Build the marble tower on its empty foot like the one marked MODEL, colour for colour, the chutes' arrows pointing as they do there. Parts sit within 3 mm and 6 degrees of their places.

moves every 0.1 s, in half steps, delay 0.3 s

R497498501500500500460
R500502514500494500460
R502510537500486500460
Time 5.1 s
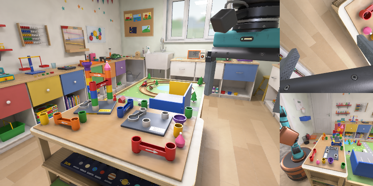C519 R548531319500600500434500575110

R506520568500474500480
R509528596500464500500
R511534619500456500500
R514540633500452500500
R514542640501448498500
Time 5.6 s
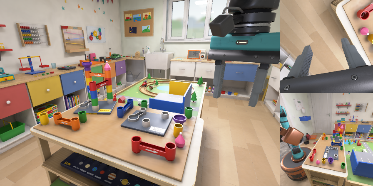C519 R549534327500600500427500568056

R515544643503446499500
R515544643503446499500
R517544644502446501500
R516544646502446501500
R516546646500446500500
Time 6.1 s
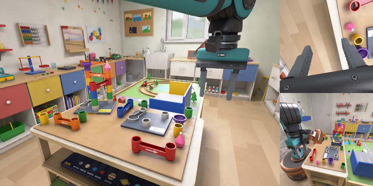C519 R552542353500600500408500540056

R516548646500446500500
R515548643503446499500
R515548643502446501500
R515548643502446501500
R517550644502446501500
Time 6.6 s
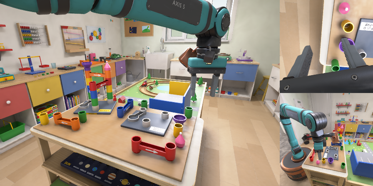C519 R555551380500600499400500505056

R515552643503446499500
R515554636503448499500
R513554627501450498500
R512552607500456500500
R510548585500464500500
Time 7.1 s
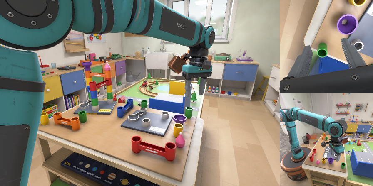C519 R559561407500600500405500470056

R506536556502476501500
R504522531503486499500
hold
hold
R498498499
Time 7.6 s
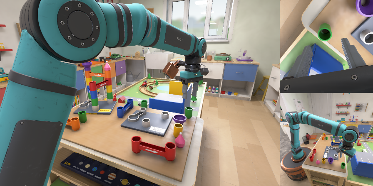C519 R561570423500600500414500449056

R498498499500500500500
hold
R500510496
R502530489
R503548488
R503560488
R501566491
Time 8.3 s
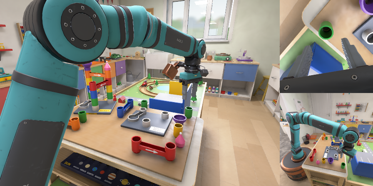C519 R561571424500600500414500448056

R500572496
R499572497
R498568499
R499558497
R499546497
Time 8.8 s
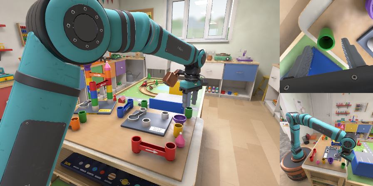C519 R561583422500600500414500448056

R499530497
R498516499
hold
R500500500500500500460
R500498500500500500460
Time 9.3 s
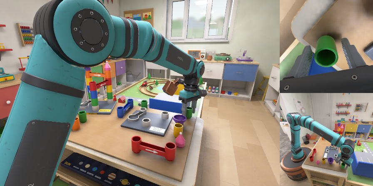C519 R561594422500600500414500448056

R500498500500500500460
R499496497500500500465
hold
hold
hold
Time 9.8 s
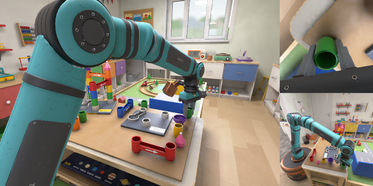C519 R561594422500600500414500448034

hold
hold
hold
R498494499
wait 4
R495474497500496500500
R486452496500492500500
R462430492500484500500
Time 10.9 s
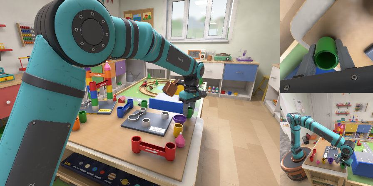C519 R561594422500600500414500448034

R434422488500476500500
R405422484500470500500
R388426482500466500500
R382438481500466500500
R383454482499466502500
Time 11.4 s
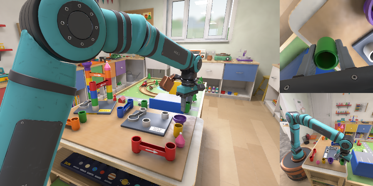C519 R553583421500600500421500439034

R401476484499472502500
R423496486499478502500
R453506491499486502500
R475506494
hold
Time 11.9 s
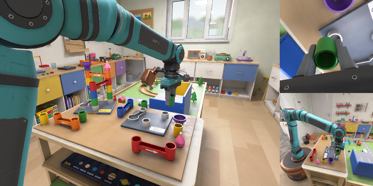C519 R532575418500600500436500424034

hold
hold
hold
R500516500503500499500
R500534500
R500544500
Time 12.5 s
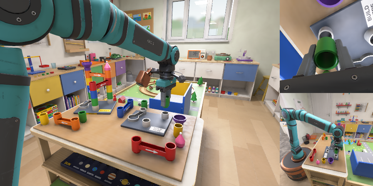C519 R530576418499600499437499422034

R501540498
R499532497
R499526497
R499522497
R498518499
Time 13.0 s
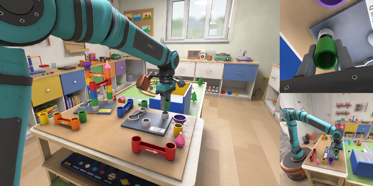C519 R530582418500600500437500422034

hold
hold
hold
R499500497500500500522
hold
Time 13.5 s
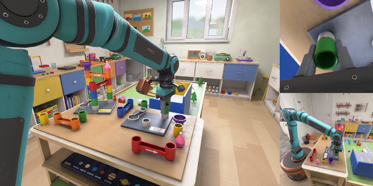C519 R530586418500600500437500422034

hold
hold
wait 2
R500472500
R498446499500498500500
R491412499500488500500
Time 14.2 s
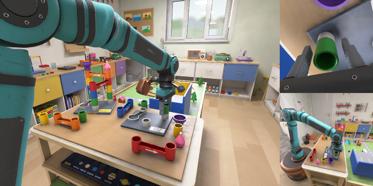C519 R530587418500600500437500422056

R478392498500478500500
R447388497500468500500
R416398498500462500500
R385420497500458500500
R366442497500454500500
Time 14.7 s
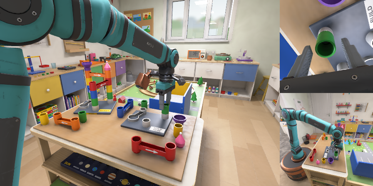C519 R529574418500600500442500418056

R357464496500454500500
R353478496502454501500
R350492496502454501500
R348498495502454501500
R348506495500454500500
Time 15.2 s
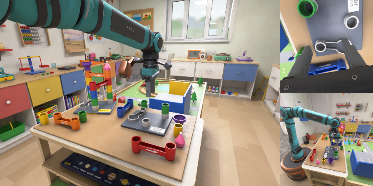C519 R506562418500600500468500405056

R348510495499454502500
R348516495499454502500
R350518496499454502500
R350524496501454503500
R350526496502456501500
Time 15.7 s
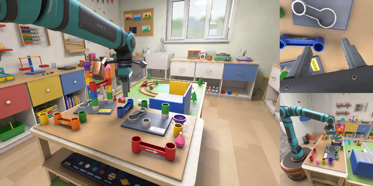C519 R478562417501600500498500400056

R353530496502456501500
R355536497500456500500
R362542497499456502500
R375546495499458502500
R401548495501464503500
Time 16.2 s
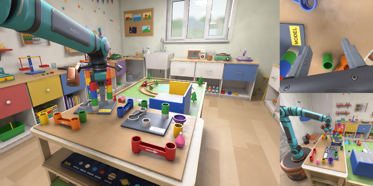C519 R450567417501600500527500404056

R428548497501472503500
R459534497502482501500
R478520498
hold
hold
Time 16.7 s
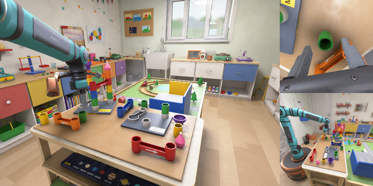C519 R429576417500600500550500413056

hold
hold
R502524497499500502500
R503550495
R502572494
R500578496
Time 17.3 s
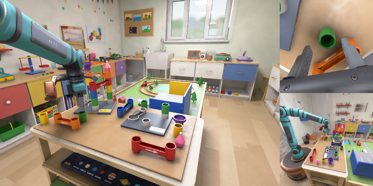C519 R427578417500600500552500415056

R499566497
R499550497
R499528497
hold
hold
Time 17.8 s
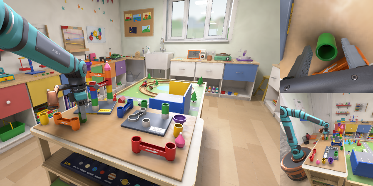C519 R428591416499600500552500415056

R501500498500500500460
R501498498500500500460
R501498498500500500460
R499496497500500500490
R499496497500500500490
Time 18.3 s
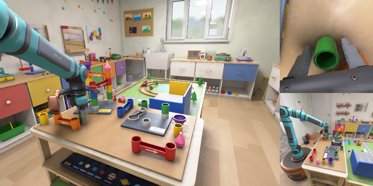C519 R428594416499600500552500415040

R499496497500500500490
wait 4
R501472498
R504446498500504500500
R526420493500518500500
R552410486500534500500
R588418481500548500500
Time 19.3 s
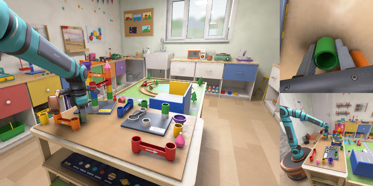C519 R428593416499600500552500415035

R614434474500556500500
R635450471501562498500
R645462467499564497500
R650472466499564497500
R653478465499564497500
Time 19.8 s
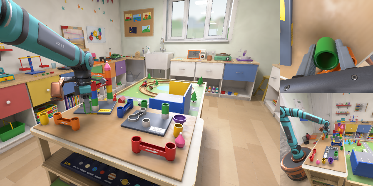C519 R441578414499600500529500404035

R653484465499564497500
R653488465501564498500
R655494467500564500500
R655496467500564500500
R648502467498562499500
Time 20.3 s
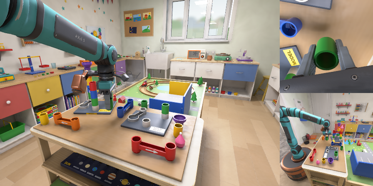C519 R469573408499600500488500401035

R637508469499558497500
R612518474499550497500
R587522480499538497500
R554520487499526497500
hold
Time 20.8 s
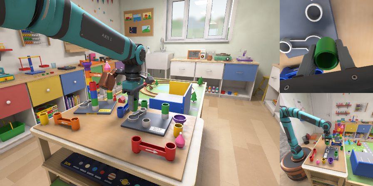C519 R497574402498600500449499414035

hold
hold
hold
R499514497
R499530497
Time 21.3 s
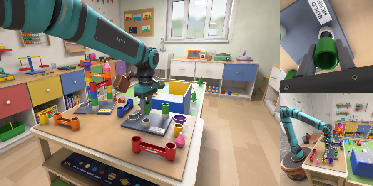C519 R506577400500600500437500422035

R499538497
R499538497
R499532497
R499528497
R499522497
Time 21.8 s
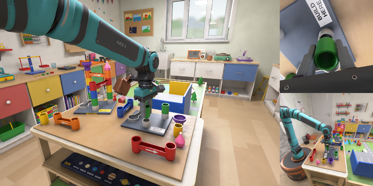C519 R506582400500600500437500422035

R500516500
hold
R500504500
R499500497
hold
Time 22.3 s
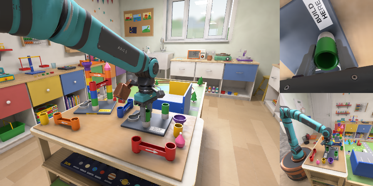C519 R506586400500600500437500422035

hold
R499500497500500500521
hold
hold
hold
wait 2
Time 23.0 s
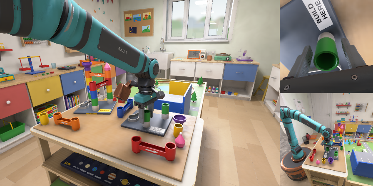C519 R506587400500600500437500422056

R498476499
R502456497500502500500
R523438486500514500500
R547438471500526500500
R574448455500536500500
R591460444500542500500
R601474439500544500500
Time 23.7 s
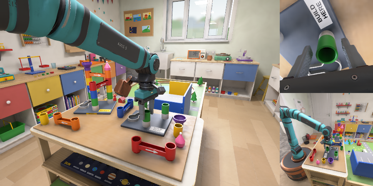C519 R508580399500600500433500425056

R605484437500546500500
R601494439500544500500
R595504442500542500500
R575516453498536499500
R555524466499528497500
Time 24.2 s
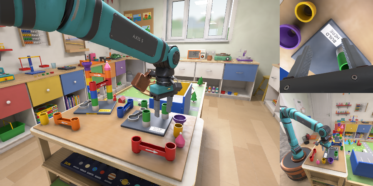C519 R527575388499600500415499447056

R532522480
hold
R504504493500504500500
hold
R498498499
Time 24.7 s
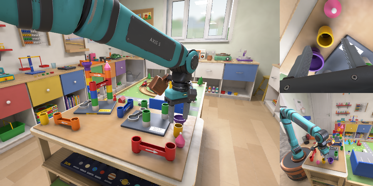C519 R538578382499600500407500463056

hold
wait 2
R498522499
R498548499
R498572499
R498578499499500497500
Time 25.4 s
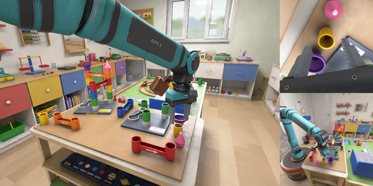C519 R538579382499600500407499464056

R498566499
R498548499
R498528499500500500500
hold
R498504499
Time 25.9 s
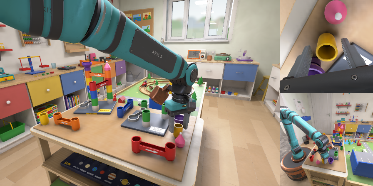C519 R538591382500600500407500464056

R498500499500500500460
R498498499500500500460
R498498499500500500460
R498498499500500500490
R498498499500500500490
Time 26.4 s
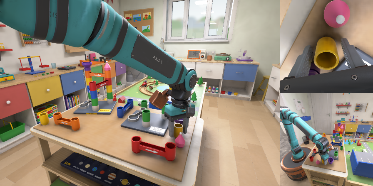C519 R538594382500600500407500464035

R498498499500500500490
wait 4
R498472499
R500444500
R498408506500504500500
R496386517500512500500
R490380546500520500500
R483386577500526500500
